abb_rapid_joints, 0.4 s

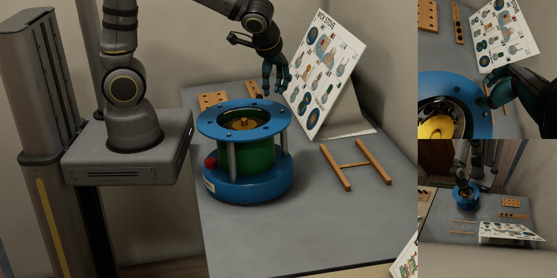R joints -14 1 -11 119 -152 -49 112, 411 77 216, -15 -16 -98, 57 80 -21, 34, tips 13 16 104, 20 63 105, 5 63 105. Torso joints 567. Base. Camera 477 -1146 734, -17 87 -46, 98 14 -10
MoveAbsJ [-14.1,1.4,-11.5,118.7,-152.4,-48.6,112.5], vmax, fine, tool0;
g_MoveTo 34.0;
Set_thumb [12.7,16.1,104.1];
Set_index [19.7,62.8,105.1];
Set_middle [4.9,62.6,105.0];
Set_torso [567.2];
Set_base [0.0,0.0,0.0];

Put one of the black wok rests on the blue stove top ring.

MoveAbsJ [-14.1,1.4,-11.4,118.7,-152.4,-48.5,112.5], vmax, fine, tool0;
Set_thumb [12.6,16.3,104.3];
Set_index [20.2,62.4,105.3];
Set_middle [4.9,62.8,105.0];
Set_base [-89.8,26.4,0.0];
